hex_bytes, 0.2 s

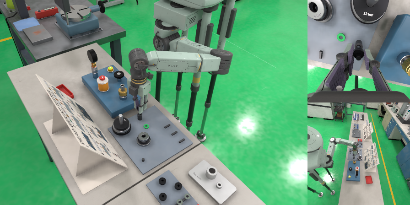R -44 824 825, 0 100 0, -80 0 61, 22. Base. Camera 908, 2 70 72, 100 -2 0

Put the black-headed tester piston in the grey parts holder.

8007FF821800800800E30800800800
